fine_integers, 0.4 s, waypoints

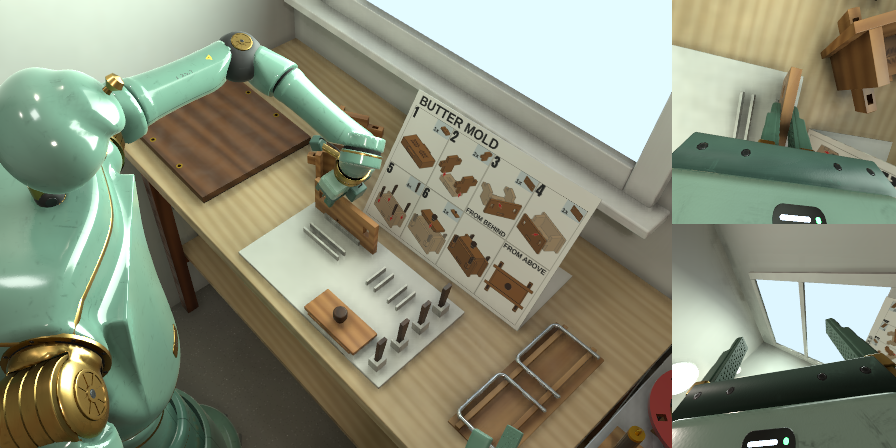R 551 -366 383, 53 59 61, 56 29 -77, 110. L 481 309 74, -20 32 -92, 84 54 0, 12. Base. Camera 324 -616 1079, 11 64 -76, 99 -17 1
55059,-36553,38325,-9255,2357,-8916,11000,48127,30900,7408,-13353,-24486,-2687,1154,0,0,0

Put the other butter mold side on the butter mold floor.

55075,-36525,38320,-9256,2359,-8915,11000,48060,30911,8758,-13360,-24486,-2682,0,0,3,-1
